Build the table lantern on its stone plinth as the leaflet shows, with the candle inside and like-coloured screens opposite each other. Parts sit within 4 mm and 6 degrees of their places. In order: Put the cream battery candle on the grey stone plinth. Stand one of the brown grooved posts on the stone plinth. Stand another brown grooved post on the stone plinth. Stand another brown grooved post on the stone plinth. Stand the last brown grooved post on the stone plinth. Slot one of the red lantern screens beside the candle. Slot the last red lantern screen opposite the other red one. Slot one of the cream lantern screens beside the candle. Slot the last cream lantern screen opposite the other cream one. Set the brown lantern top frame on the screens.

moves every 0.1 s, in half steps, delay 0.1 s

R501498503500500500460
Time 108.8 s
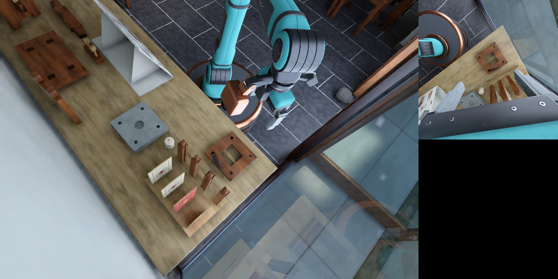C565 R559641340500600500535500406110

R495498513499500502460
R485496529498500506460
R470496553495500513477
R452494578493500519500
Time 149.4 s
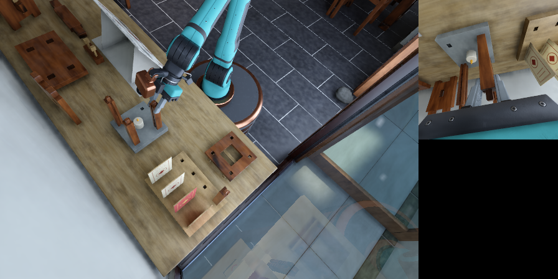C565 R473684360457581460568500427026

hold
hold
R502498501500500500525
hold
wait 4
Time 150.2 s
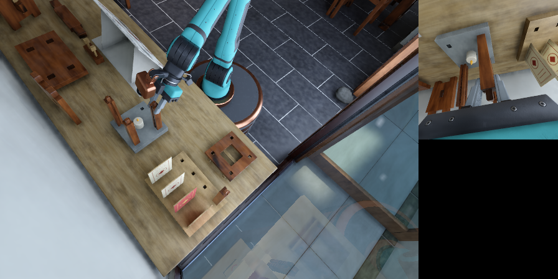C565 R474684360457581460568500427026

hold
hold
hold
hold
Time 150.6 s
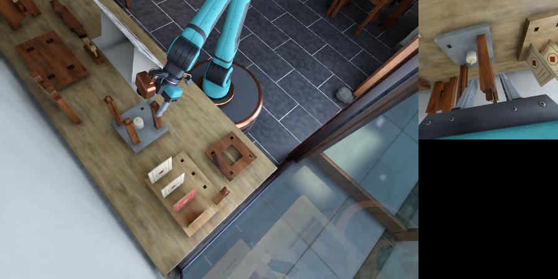C565 R474684360457581460568500427051

hold
hold
R504480505
R507460507
R512434511
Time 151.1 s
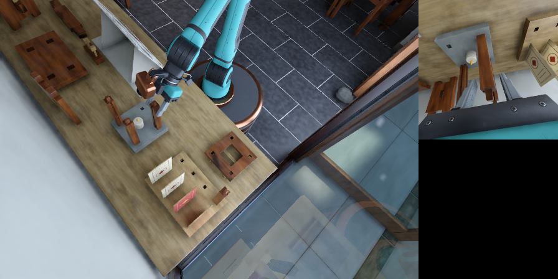C565 R474684360457581460568500427051

R519418508500498500500
R531420490500490500500
R545428465501482498500
R556448444502470497500
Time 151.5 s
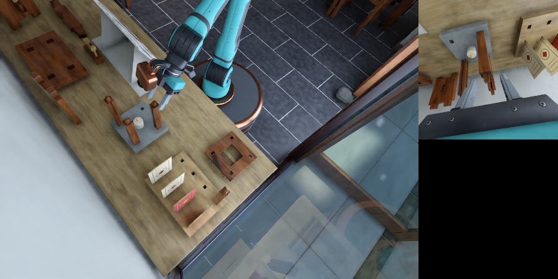C565 R475675361457581460569500427051

R563464432504460495500
R566476425504452495500
R566482424504450496500
R566488422504448496500
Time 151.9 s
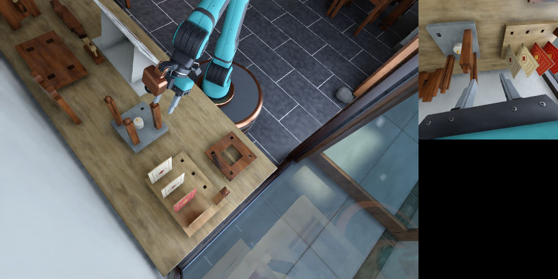C565 R485666351467583454581500442051

R566492423505448496500
R565494423505448496500
R565496422505448497500
R564498424505448497500
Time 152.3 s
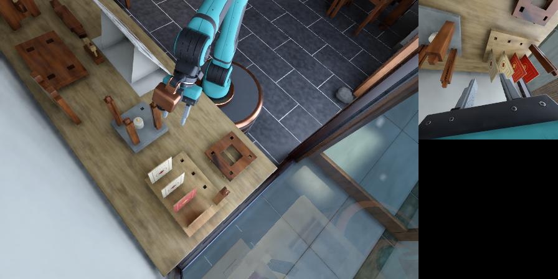C565 R494665341480585450593500463051

R563500424505448498500
R565502426506448498500
R565502426506448498500
R563504426506450499500
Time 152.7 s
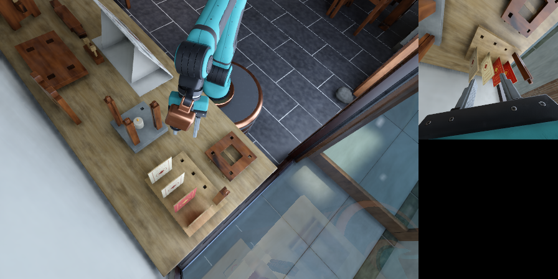C565 R504665328495586450600500490051

R562506428506450499500
R562508427506448502500
R561508427506448502500
R563508427506448501500
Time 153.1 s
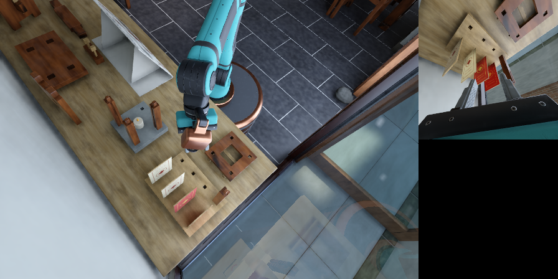C565 R514666315510589455598500521051

R562510429506450501500
R560512430506450501500
R560514429504450501500
R558518429504456501500
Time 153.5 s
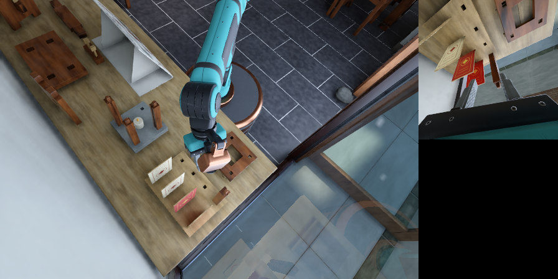C565 R524668303520590462588500547051

R558522430504464502500
R547524444502476501500
R533524462
R518516481
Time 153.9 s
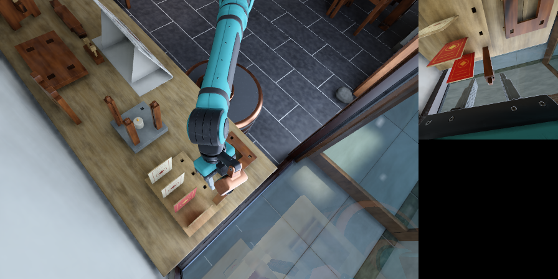C565 R533672292526591469576500565051

hold
hold
hold
hold
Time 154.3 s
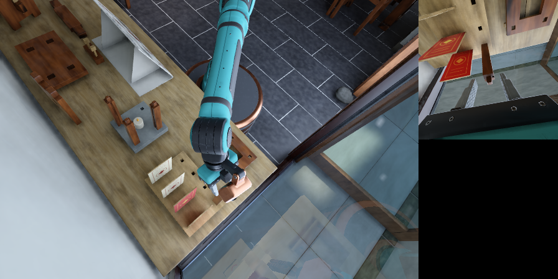C565 R535674289527591470575500567051

R507514497
R511530491
R516548487
R519554484
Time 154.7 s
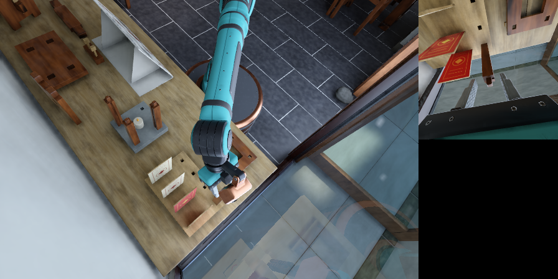C565 R536677288527591470575500567051

R516548487
R514536490
R508522496
hold
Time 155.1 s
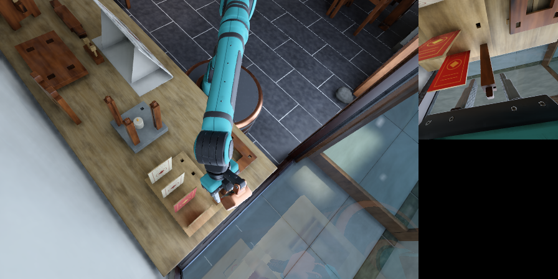C565 R538685286527591470575500567051

hold
R503498502500500500460
R503496502500500500460
R502496501500500500460
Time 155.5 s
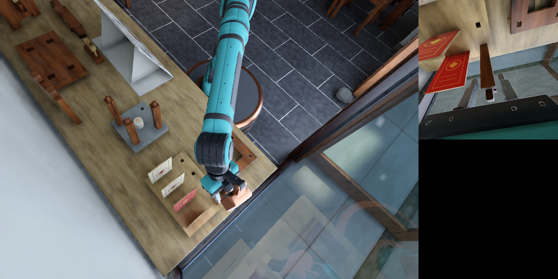C565 R538686286527591470575500567034

R500496503500500500475
hold
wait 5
R502480504
R502462504
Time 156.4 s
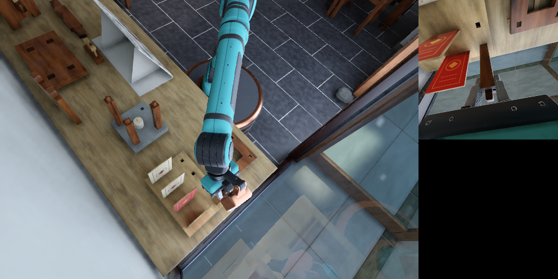C565 R538686286527591470575500567026

R503450510
R502446521
R501454550500506500500
R499462580500512500500
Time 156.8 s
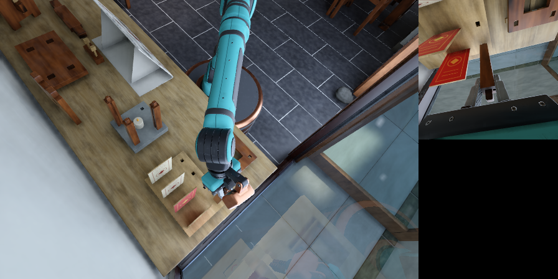C565 R538680287527591470575500567026

R494470609500524500500
R487476626500536500500
R480480634500544500500
R470484635499548502500
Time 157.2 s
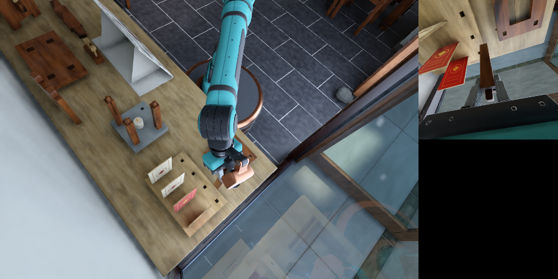C565 R538676298525591468580500560026

R463486633501550503500
R455488633502550501500
R447490630502550501500
R439490627500550500500
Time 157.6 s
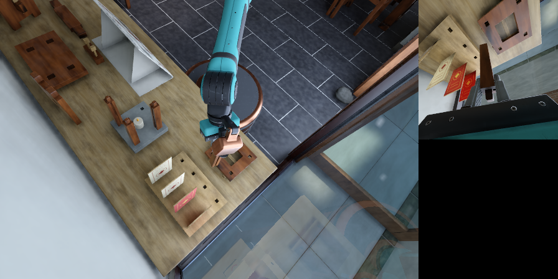C565 R532673321515591462594500535026

R433492624500550502500
R424492620500550502500
R417494615502550502500
R411494610502550502500
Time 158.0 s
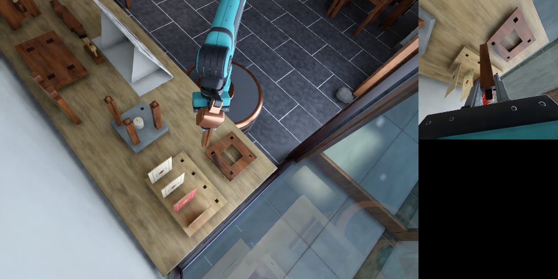C565 R522672341504591459600499508026

R404496606502550502500
R397496602500552502500
R391498595500552502500
R385498588501552502500
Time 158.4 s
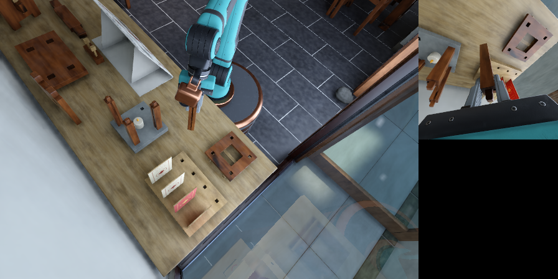C565 R507672357493591460598499481026

R381500581501550502500
R376500574501550502500
R372504567501550502500
R370506560501550502500
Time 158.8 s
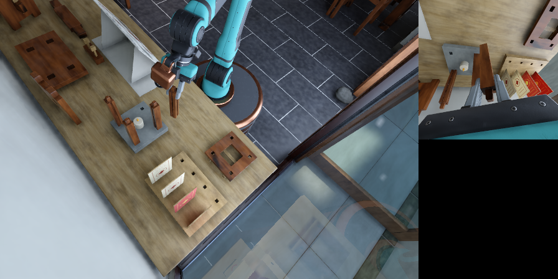C565 R489672370482591463589499455026

R367508552501548502500
R368510545501542502500
R382514534501532501500
R402516525501520501500
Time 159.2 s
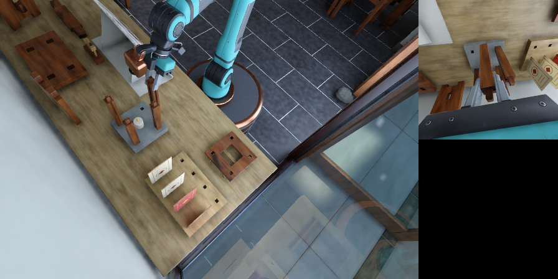C565 R468674379474591469575499434026

R434522513
R462522506
R485518503
hold
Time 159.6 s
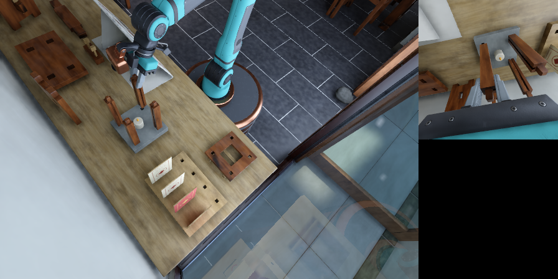C565 R456677382471591472569500428026

hold
hold
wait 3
R501498498
hold
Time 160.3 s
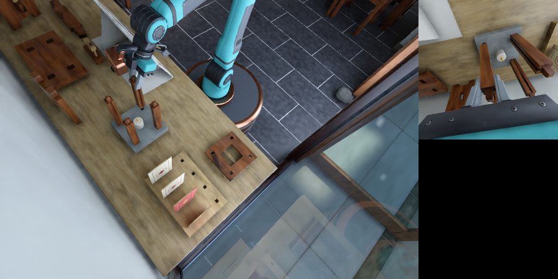C565 R455679382471591472569500427026

hold
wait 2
R502500501
R502504501500502500500
R502510501
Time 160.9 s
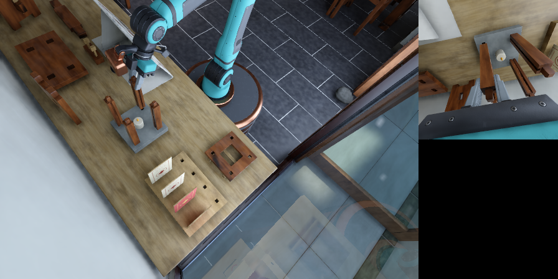C565 R455679381471591472569500427026

R502518501
R502522501
R502524501
R502522501
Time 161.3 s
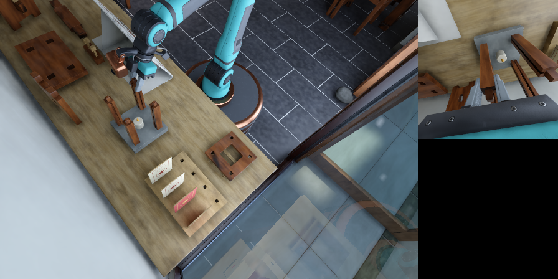C565 R455682381470592473568500427026

R502516501
R502510501
hold
hold
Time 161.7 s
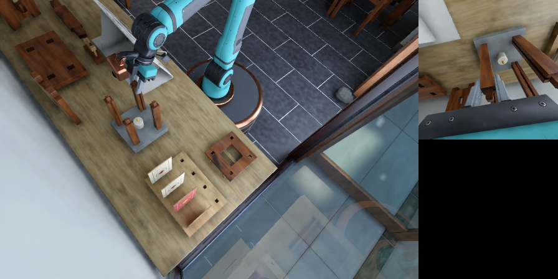C565 R455685381470592473568500427026

hold
R502500501500500500524
hold
hold
hold
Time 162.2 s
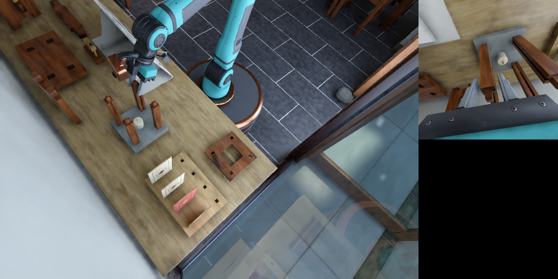C565 R455685381470591473568500427050

hold
hold
hold
hold
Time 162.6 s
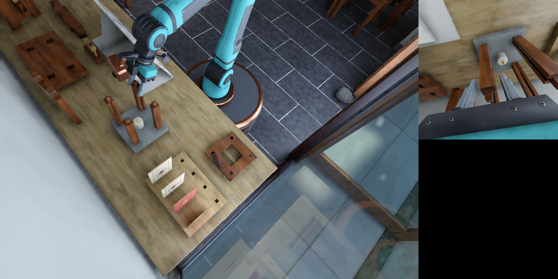C565 R455685381470592473568500427050

hold
R502478504
R505458506
R510428507
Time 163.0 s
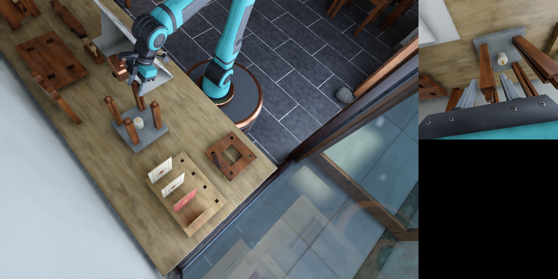C565 R455685381470592473568500427050

R515408504500500500478
R529404482499500502500
R544414455
R560434423495500504500
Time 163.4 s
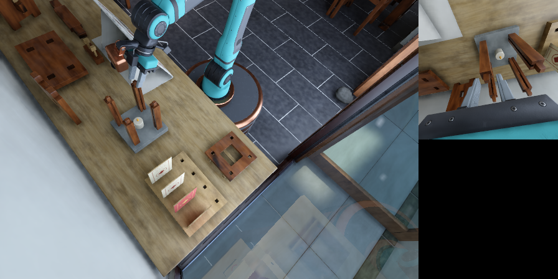C565 R456675382470591473568500427035

R571454401494500505500
R577474386492500507500
R582486379491500506500
R582498374491500506500
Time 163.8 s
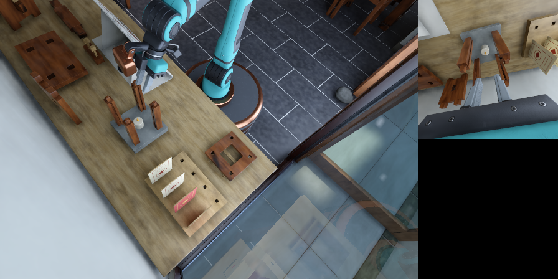C565 R465665370468590471568500427028

R581504371491500506500
R580510371491500506500
R579516372491500506500
R577518373490500508500
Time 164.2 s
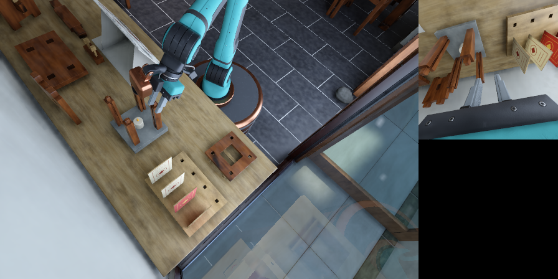C565 R477664350465588468568500426028

R576520373490500508500
R578524374491500506500
R575526372491500506500
R574530374491500506500
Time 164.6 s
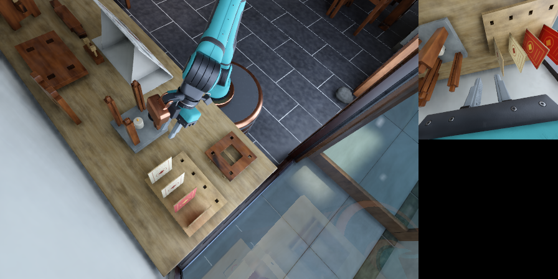C565 R491668327461584464567499426028

R573532373491500506500
R570534374490500508500
R567536377493500507500
R558538385494500506500
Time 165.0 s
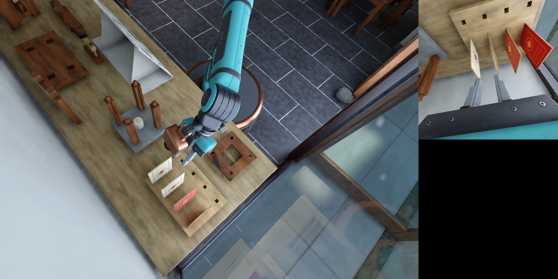C565 R502673307458581460567499426028

R548538400495500504500
R529534426
R514528452
R505516474
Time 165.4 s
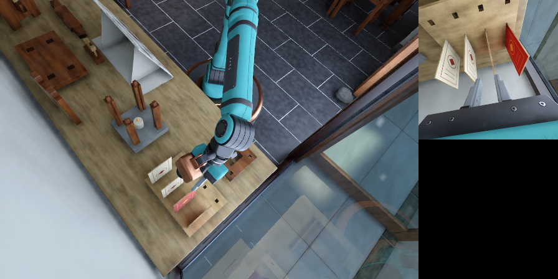C565 R510680290455579459567499426028

hold
hold
hold
hold
